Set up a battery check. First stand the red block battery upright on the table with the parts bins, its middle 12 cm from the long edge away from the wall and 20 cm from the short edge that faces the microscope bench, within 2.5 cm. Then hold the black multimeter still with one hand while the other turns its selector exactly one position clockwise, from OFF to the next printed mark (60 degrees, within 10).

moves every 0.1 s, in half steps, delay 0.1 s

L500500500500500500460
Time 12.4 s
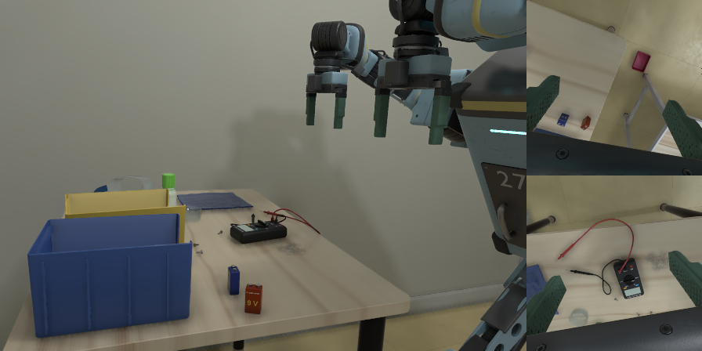C510 R538511506500600500546500411110e583471567 L559511416500600500546500411110e603469354

L490508497499502504460
L473520490499508508460
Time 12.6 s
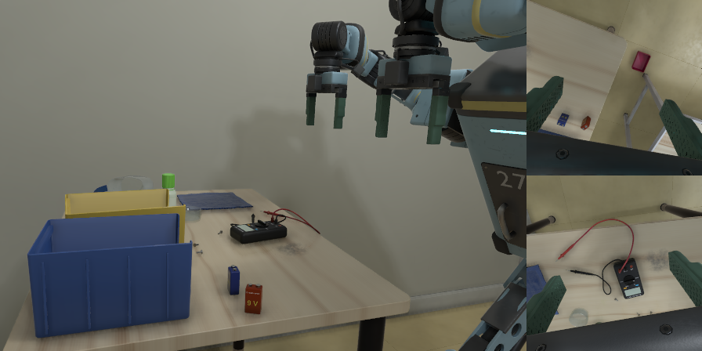C510 R538511506500600500546500411110e583471567 L559511416499600500546500411096e603469354

L452538482496514514460
L433554473495518522500
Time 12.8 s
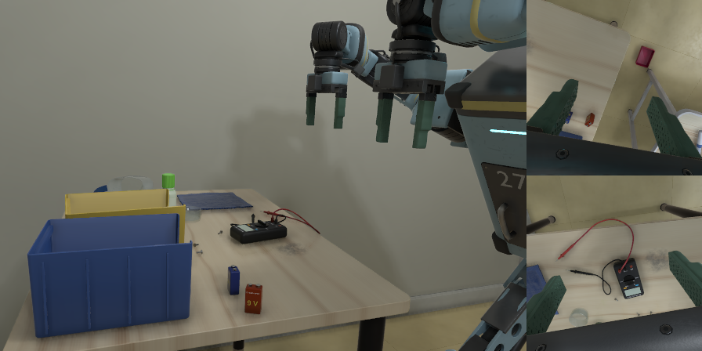C510 R538511506500600500546500411110e583471567 L555514415496600500543502410067e602471353

L421562470495522526500
L418564467494522528500e494534485
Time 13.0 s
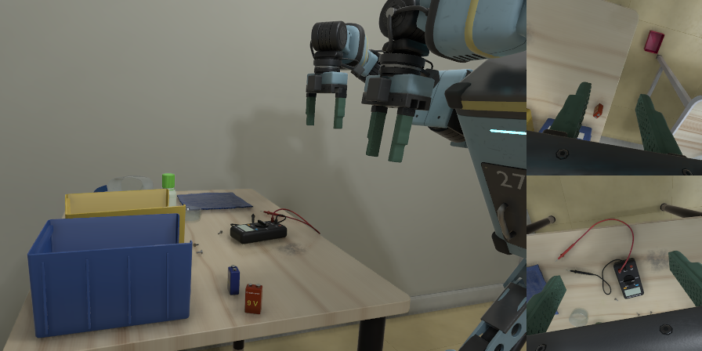C510 R538511506500600500546500411110e583471567 L547521412487599498536503407049e601474352

L416564467494522528500e496534485
L415564469494524528500e496538485
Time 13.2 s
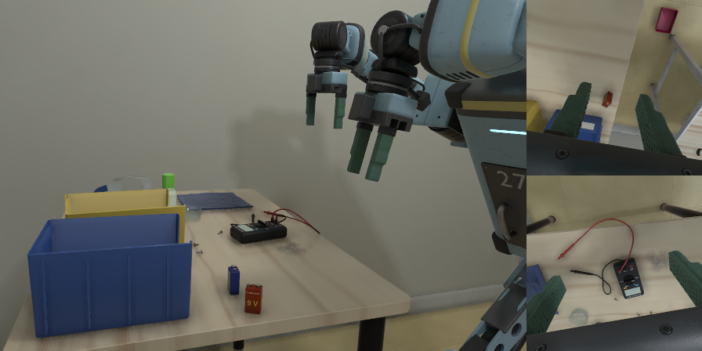C510 R538511506500600500546500411110e583471567 L538528408477597498527504404049e600478351

L415566469494524528500e493542489
L415564469496524530500
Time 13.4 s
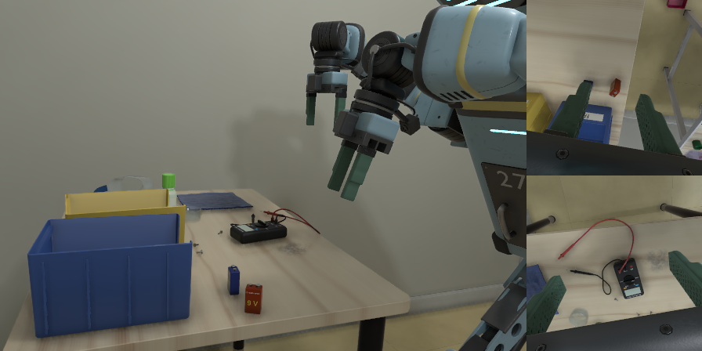C510 R538511506500600500546500411110e583471567 L529535405467595498518504402049e600482350

L415564469496522530500
L417562471494522528500
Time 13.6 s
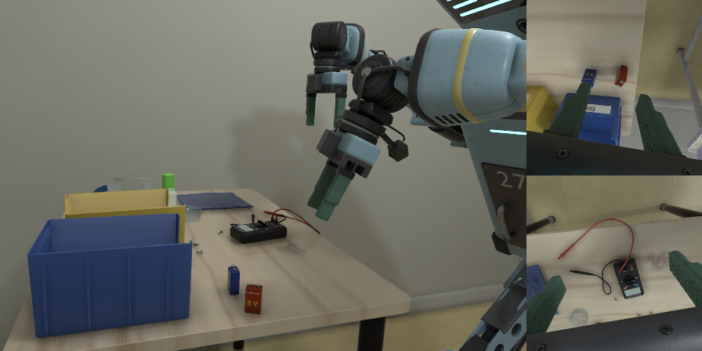C510 R538511506500600500546500411110e583471567 L520542401458591500509504400049e599487348

L425566474495522526500
L436572478495518524500e496554499
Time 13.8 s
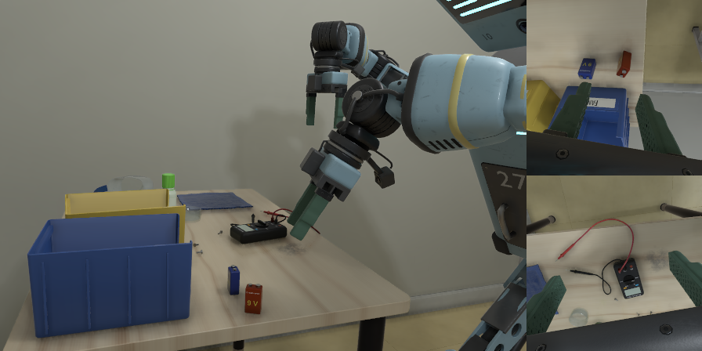C510 R538511506500600500546500411110e583471567 L511548398449586501501502400049e598493348

L458564484498512516500e496540503
L481548493
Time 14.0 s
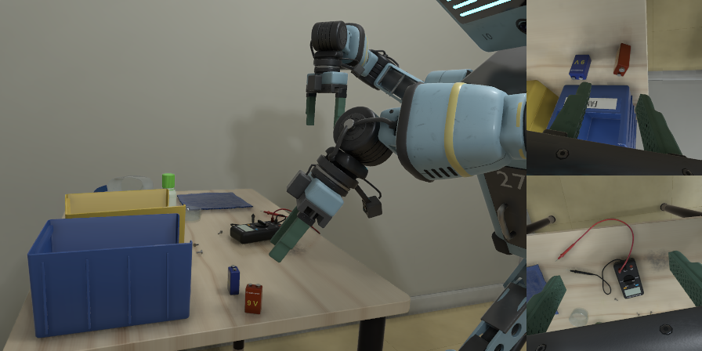C510 R538511506500600500546500411110e583471567 L505557396443582503494500400049e598499348

L494528499
L498512500500500502500
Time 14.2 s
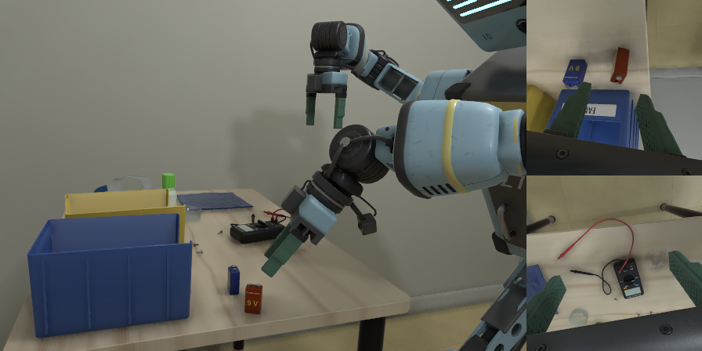C510 R538511506500600500546500411110e583471567 L504560395442581504493500400049e597502349

L500500500
hold
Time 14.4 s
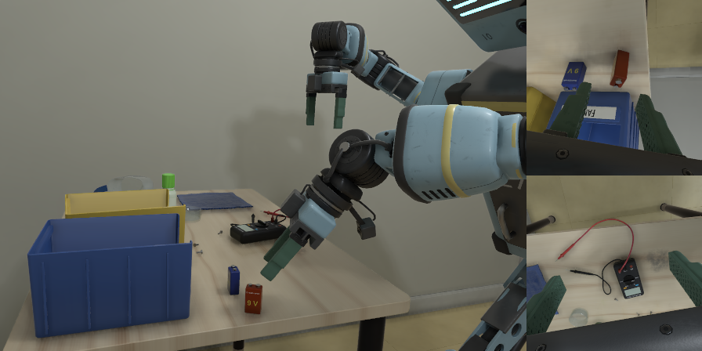C510 R538511506500600500546500411110e583471567 L504562395441581504493500400049e597503349

hold
hold
L484514496500506500495
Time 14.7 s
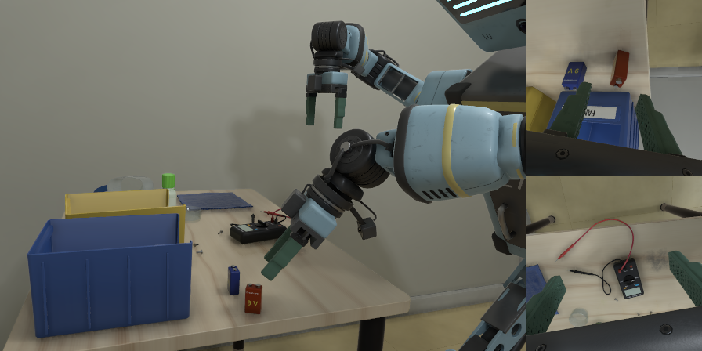C510 R538511506500600500546500411110e583471567 L504561395441581504493500400049e597503348

L469530494500512500494
L464550497500510498500
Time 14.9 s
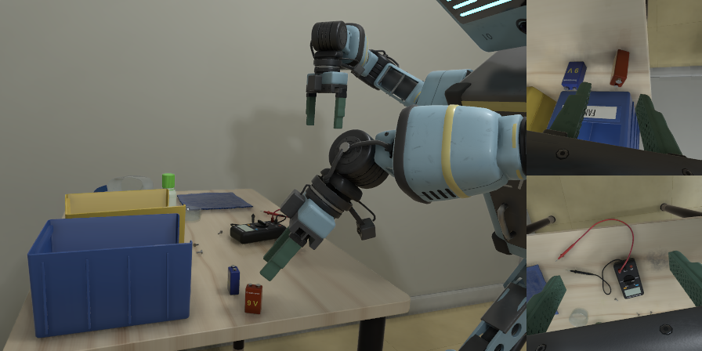C510 R538511506500600500546500411110e583471567 L503562395441581504492500400049e597504349

L466558502500506500500
L475552503
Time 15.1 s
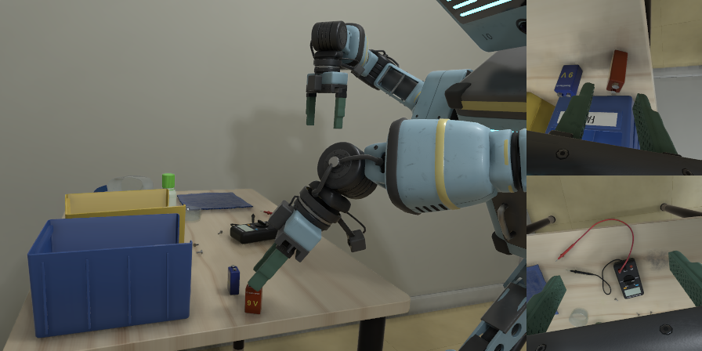C510 R538511506500600500546500411110e583471567 L499566394442581507488500401043e596508352

L484538502
L492518501
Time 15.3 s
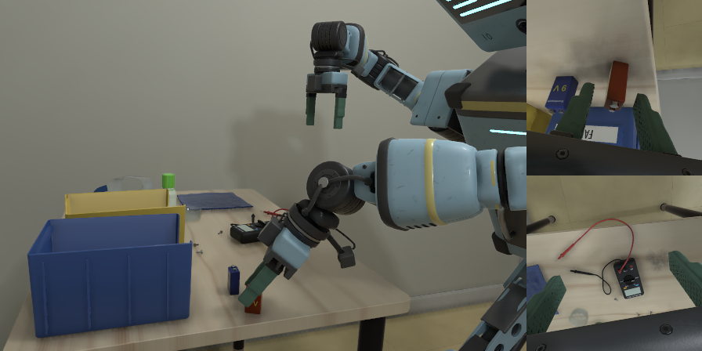C510 R538511506500600500546500411110e583471567 L496574395442581508486500401043e595513356

L498506500
L500500500
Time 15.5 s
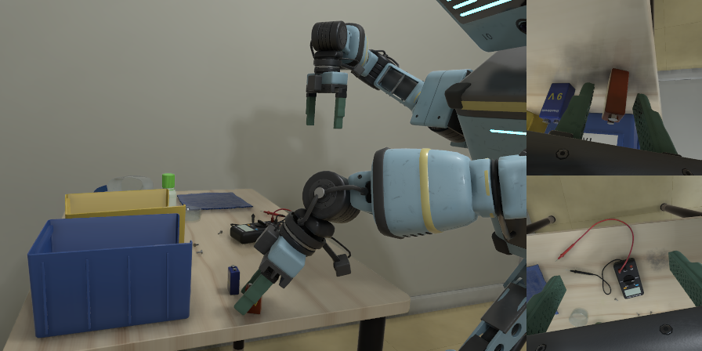C510 R538511506500600500546500411110e583471567 L495576395442581508486500401043e594515358

L500500500500500500460
L500500500500500500460
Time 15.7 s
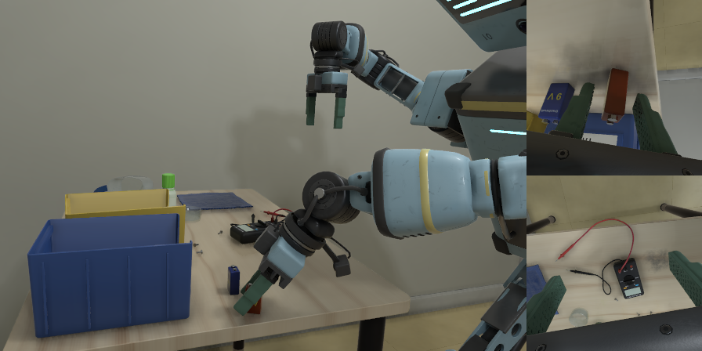C510 R538511506500600500546500411110e583471567 L495576395442581508486500401043e594515358

L500500500500500500460
hold
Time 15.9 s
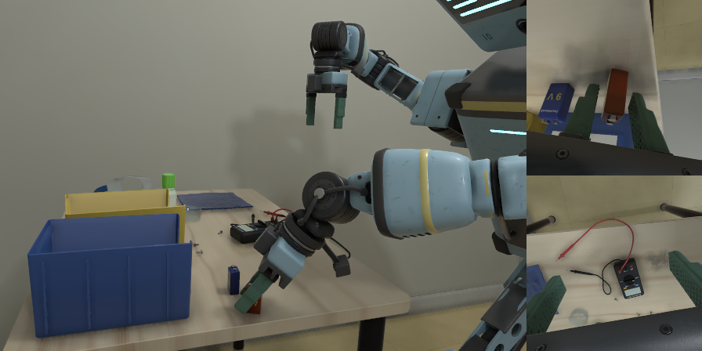C510 R538511506500600500546500411110e583471567 L495576395442581508486500401026e594515358

hold
hold
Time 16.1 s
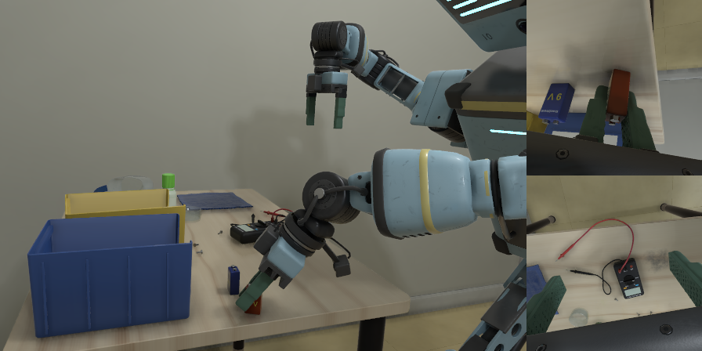C510 R538511506500600500546500411110e583471567 L495576395442581508486500401016e594515358

L500498500
L500488500
L500478500
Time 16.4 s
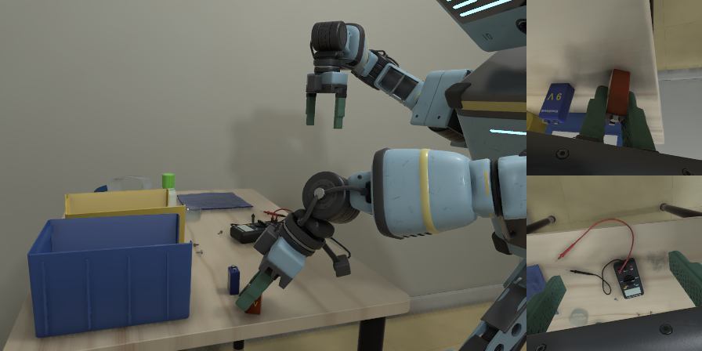C510 R538511506500600500546500411110e583471567 L495576395442581508486500401016e594515358

L500476500e501480496
L500480500
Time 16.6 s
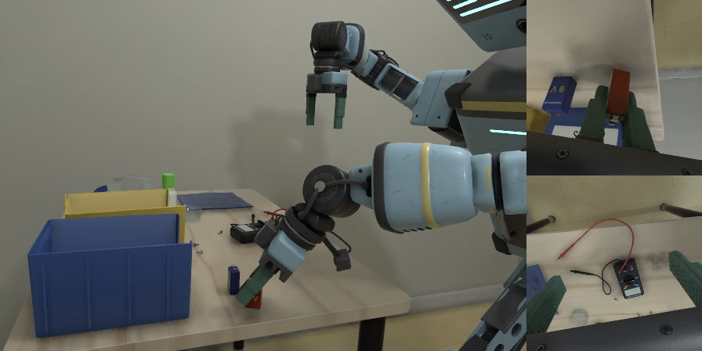C510 R538511506500600500546500411110e583471567 L495573395442581508486500401016e594514357

L500488500
hold
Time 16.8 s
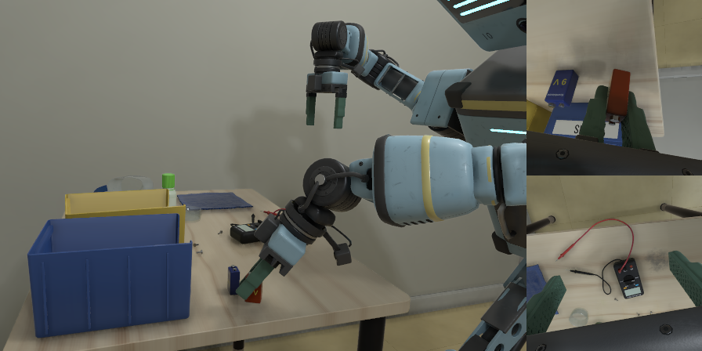C510 R538511506500600500546500411110e583471567 L495571395442581508486500401016e594512357

hold
hold
Le502514498
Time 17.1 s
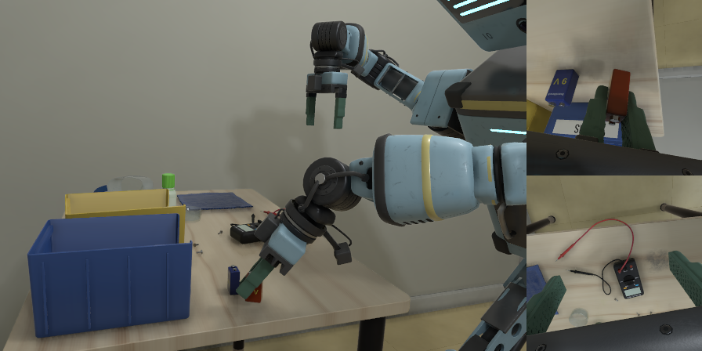C510 R538511506500600500546500411110e583471567 L495571395442581508486500401016e594511357

Le504528497
L500500500e504534499
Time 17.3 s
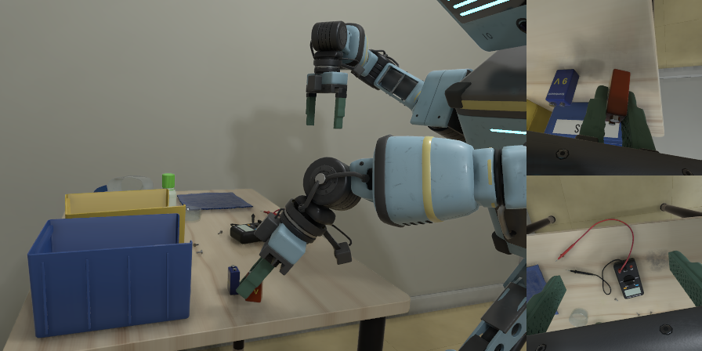C510 R538511506500600500546500411110e583471567 L495571395442581508486500401016e594512357

Le506534501
Le506534503
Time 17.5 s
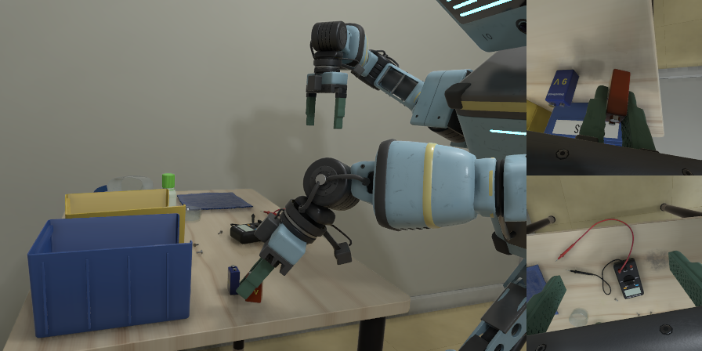C510 R538511506500600500546500411110e583471567 L495571395442581508486500401016e595516357

Le505534505
L504500501e508530501
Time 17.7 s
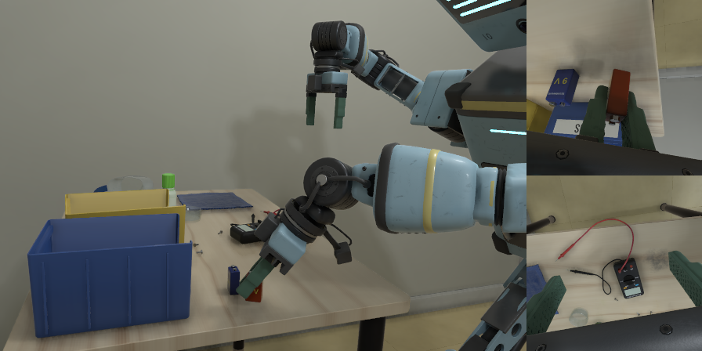C510 R538511506500600500546500411110e583471567 L495571395442581508486500401016e596520357

L520498505
L539500511
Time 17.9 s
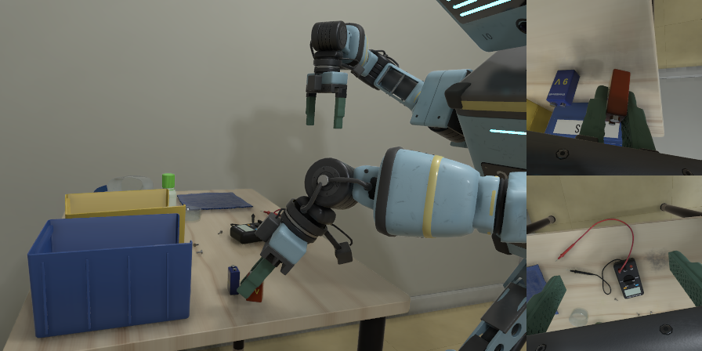C510 R538511506500600500546500411110e583471567 L496571395442581508486500401016e596523357

L556500531
L562502552
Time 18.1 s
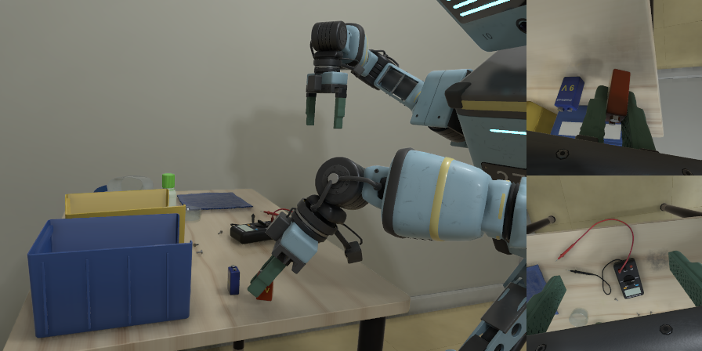C510 R538511506500600500546500411110e583471567 L500571397442581508486500401016e598525354

L551500573
L535500587
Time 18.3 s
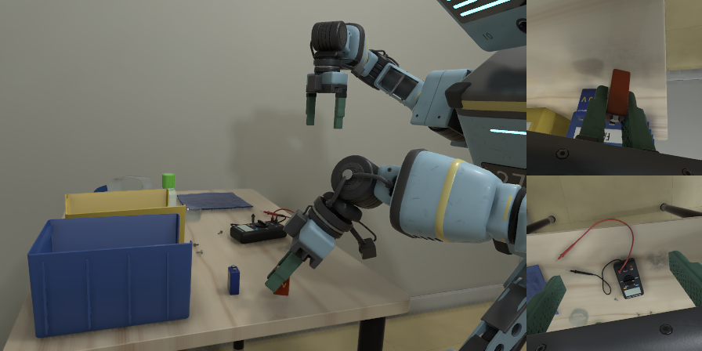C510 R538511506500600500546500411110e583471567 L507571403442581508486500401016e600526351

L528500594e482502544
L526500594e484500548
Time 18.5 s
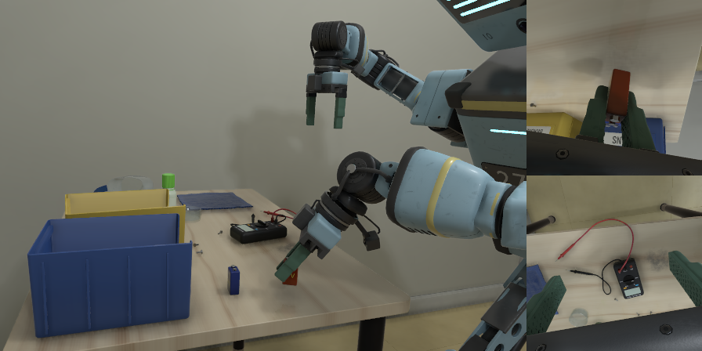C510 R538511506500600500546500411110e583471567 L510571413442581508486500401016e599527355

L526498594e485500553
L526500594502502500500e484502558
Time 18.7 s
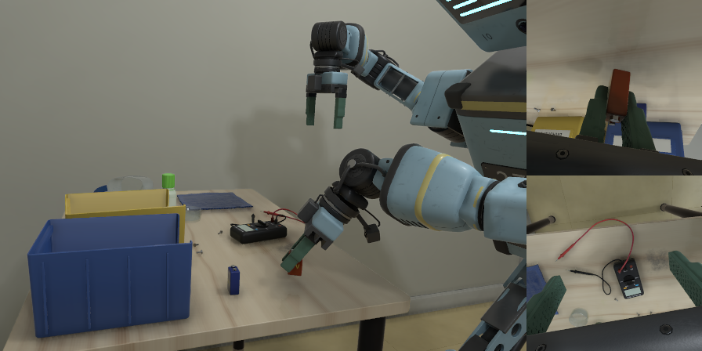C510 R538511506500600500546500411110e583471567 L513571423442581508486500401016e597527360

L526502594
L525504588
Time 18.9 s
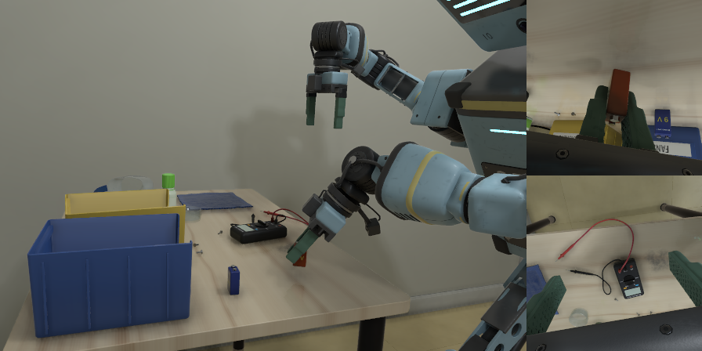C510 R538511506500600500546500411110e583471567 L516571434442581509485500401016e595527366

L521512573
L518520551
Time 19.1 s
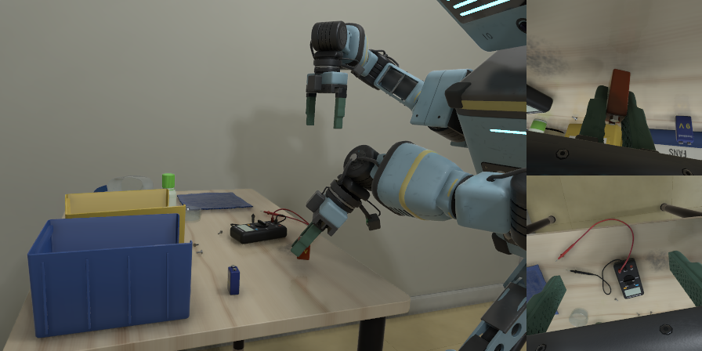C510 R538511506500600500546500411110e583471567 L519572443442581509485501401016e594528373

L511522526
L503518508
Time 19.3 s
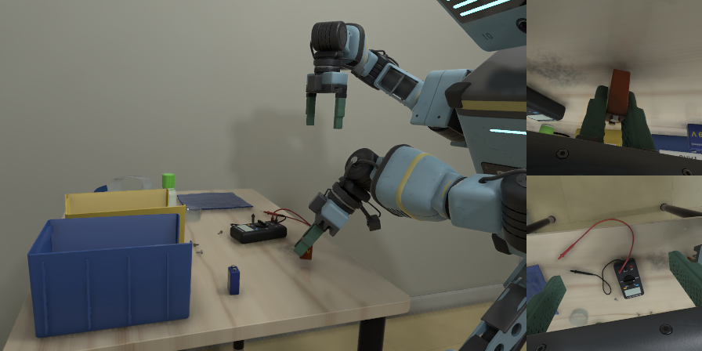C510 R538511506500600500546500411110e583471567 L520574448442581509485500401016e594530378

hold
hold
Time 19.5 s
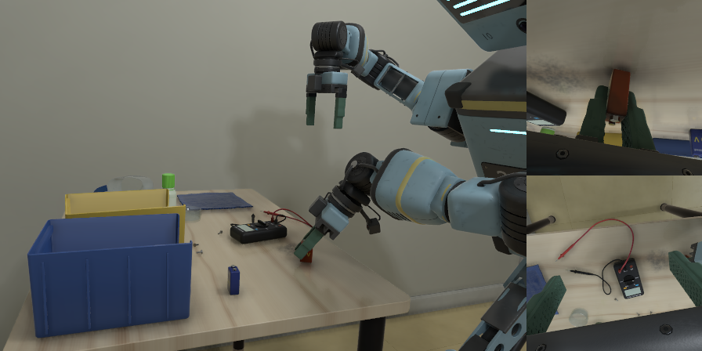C510 R538511506500600500546500411110e583471567 L520576448442581509485501401016e594531379

L500500500
hold
R496504498500500500482 L500500500500500500518
R485516492
